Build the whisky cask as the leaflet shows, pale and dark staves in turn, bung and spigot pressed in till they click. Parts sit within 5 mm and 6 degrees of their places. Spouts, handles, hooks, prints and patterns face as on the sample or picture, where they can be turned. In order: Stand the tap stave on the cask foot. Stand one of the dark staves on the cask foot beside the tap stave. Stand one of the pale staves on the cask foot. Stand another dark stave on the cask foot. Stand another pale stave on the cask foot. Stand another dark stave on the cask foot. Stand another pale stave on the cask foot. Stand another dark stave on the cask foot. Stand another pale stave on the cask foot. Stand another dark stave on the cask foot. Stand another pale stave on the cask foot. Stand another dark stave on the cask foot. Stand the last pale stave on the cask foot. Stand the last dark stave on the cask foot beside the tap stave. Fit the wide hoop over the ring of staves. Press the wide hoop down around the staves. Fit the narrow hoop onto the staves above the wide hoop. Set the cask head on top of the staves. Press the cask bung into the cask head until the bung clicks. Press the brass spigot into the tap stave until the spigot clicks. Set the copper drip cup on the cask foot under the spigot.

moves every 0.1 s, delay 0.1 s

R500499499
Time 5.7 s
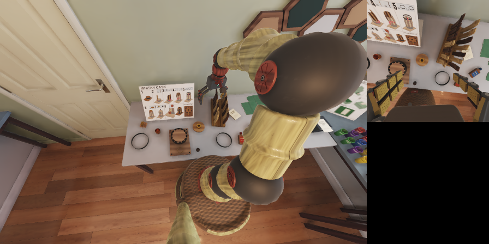C560 R544654377500600500597500526132e544534286

B499504500
B497514500
B494527500
B491539500
B490546500
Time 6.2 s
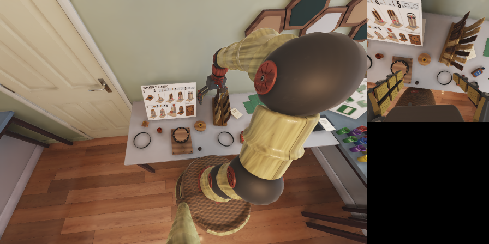C561 R543654376499600499597501526132e544534285

B489547500
R502499500 B490543500
B492535500
B495524500
hold
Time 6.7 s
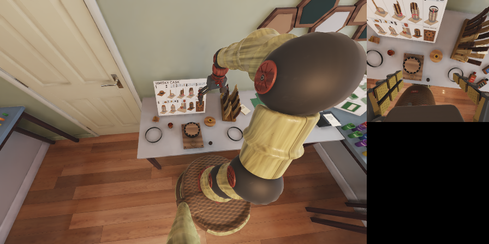C560 R545654378500600500597500526132e547534288

hold
hold
hold
hold
hold
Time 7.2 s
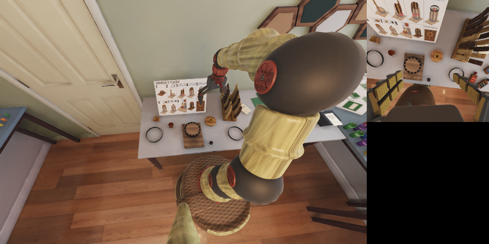C560 R544654377500600500597500526132e544534286

hold
hold
hold
R506501502500508500460
R513504506500517500460
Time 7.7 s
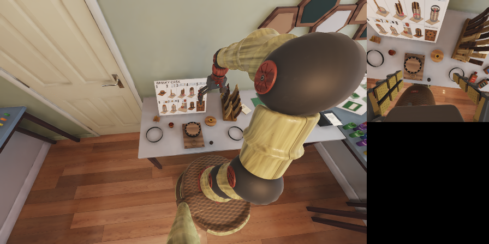C560 R545654377500600500597500525132e544534286

R522509512500529500460
R528512518500538500500
R533515520500544500500
R535515521501547499460
R536515520501549499460
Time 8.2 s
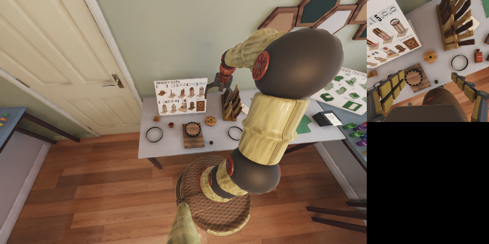C560 R557660386499600499593501463121e548537295

R535515520501549499460
R535516520501548499460
R535516520501548499460
R535515521501548499460
R534515521501549499460
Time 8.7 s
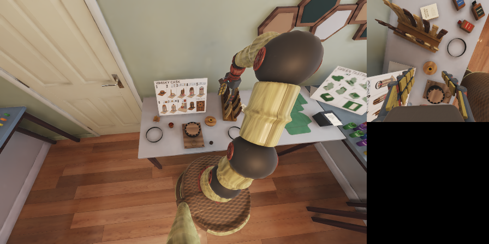C560 R576669397499600500530500405076e555544309

R534515521500549499462
R534515520500549499500
R534515521501548499500
R534515520501549499500
R534514520501549499500
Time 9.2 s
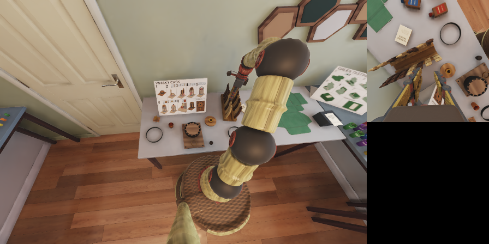C560 R593678408499600499446499416033e564553322

R533514520501549499500
R532513520501547499500
R530510519501545499500
R526506516501537499500
R519503511501528499500
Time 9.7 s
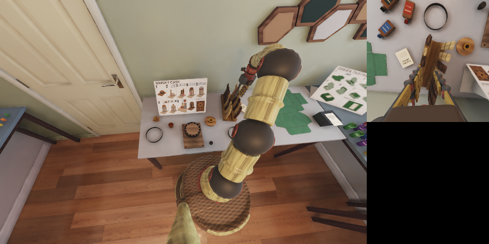C561 R610685419499600499401499485033e574565333

R511501506501517499500
R505499502501509499500
R501498500
hold
R499498499500500500500
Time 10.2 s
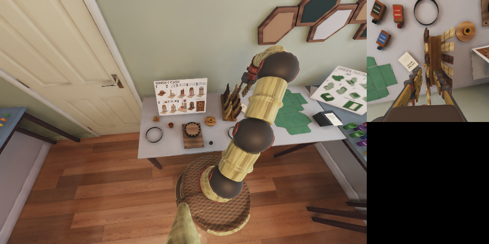C560 R615686422500600500400500507033e577569336

hold
hold
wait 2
R499497498
R498496497
hold
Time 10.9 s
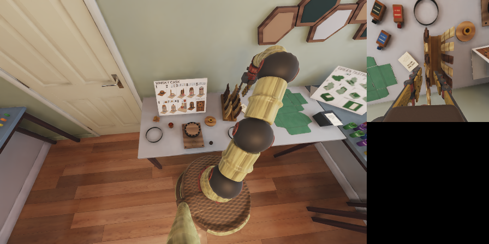C560 R615686422500600500400500507033e577569336

hold
hold
R500506501500501500466
R501512502
R500514502
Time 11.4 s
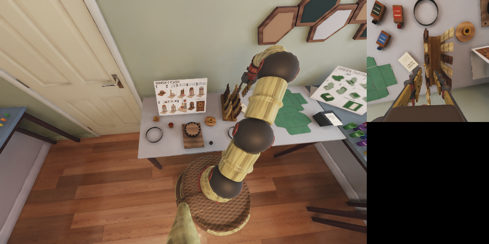C560 R615687422500600500400500508033e578570336

R500508501
hold
hold
R499498498
hold
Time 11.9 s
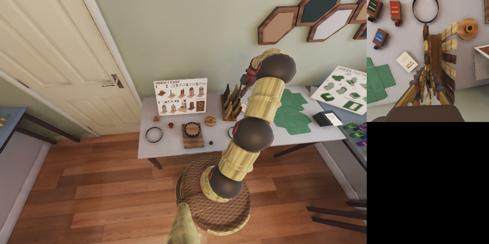C561 R615691423500600500400500508011e578572338

hold
hold
hold
hold
R500489499
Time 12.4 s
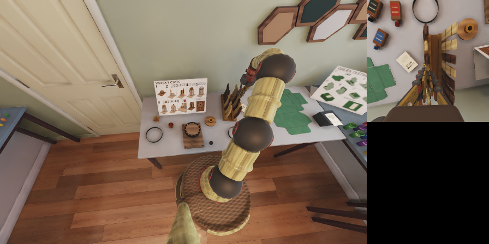C560 R615691423500600500400500508006e578572338

R500478499
R499460499
R499448498
R499438499
R499437499
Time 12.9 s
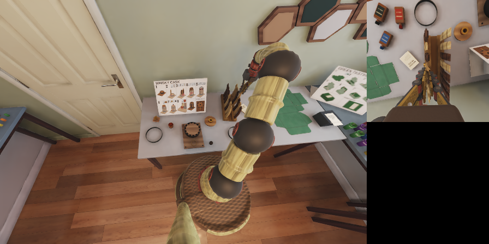C561 R615678423500600500400500508005e576566334

R500436500
R499438499
R495441495500493500500
R489448489500484500500
R480465481500472499500
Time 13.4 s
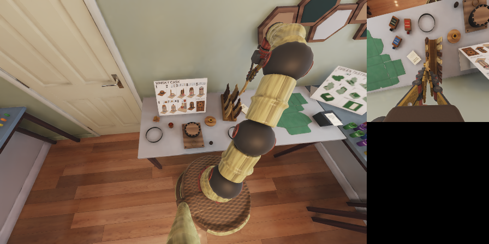C561 R614647422500600500400500505005e573557327

R473482476499462500500
R469494472499455500500
R469497472499453500500
R468499470499452500500
R468498470499452501500
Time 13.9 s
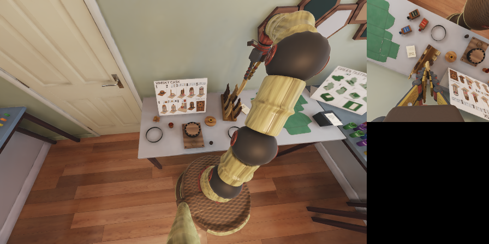C560 R602637411501600500419501441005e565546315

R468498470499452501500
R468497470499452501500
R468498471499452500500
R468498471499452500500
R468498471499452501500
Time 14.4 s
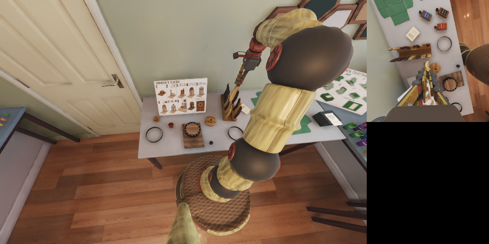C560 R585637396501600500492500400005e556538300

R468498470499452501500
R468497470499451501500
R468497470500451500500
R468498470499452500500
R468498470499452501500
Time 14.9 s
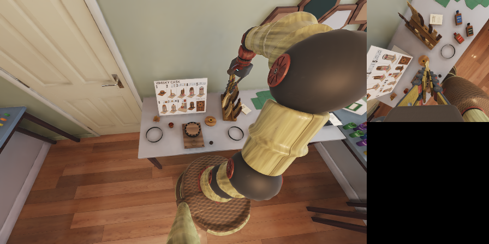C560 R569637382501600501572500430005e549533285

R469498471499452501500
R469498472499452501500
R469498471499452500500
R468498471499452500500
R469498471499452501500
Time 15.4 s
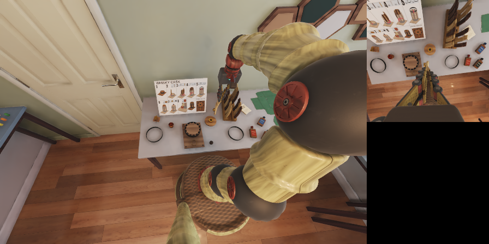C560 R553637367501600500600499509005e545531270

R469498471499452501500
R469498471499452501500
R469498471499452501500
R470499471499452501500
R471501472499453501500
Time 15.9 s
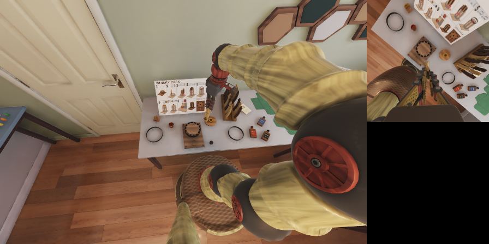C560 R537637353501600500557499582005e545531255

R473511475499457501500
R477523479499464501500
R486539487499477501500
R495550494500490501500
R500557498e492501531
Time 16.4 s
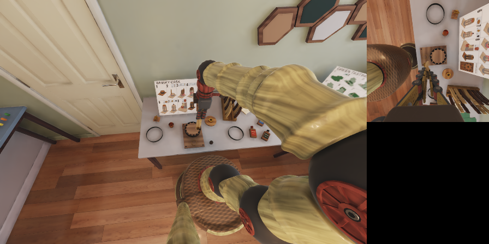C560 R524647342501600500493500600005e547532251

R502556499e491502535
R502547499e492504532
R502535499e493505525
R502519499e496503516
R502509498e497502511
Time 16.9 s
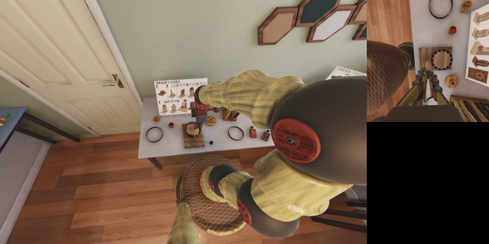C560 R524673341500600500490500600005e543533266

R501503499
hold
hold
hold
hold
